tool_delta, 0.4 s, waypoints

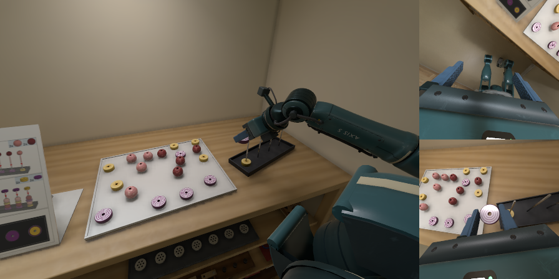R 110 284 496, -45 70 55, 78 1 62, 43. L -363 128 53, 0 100 0, 75 0 66, 110. Base. Head -41 31. Camera 452, 0 51 86, 100 0 0

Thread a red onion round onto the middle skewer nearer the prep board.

R494634478497499502492 L500500500 E500500
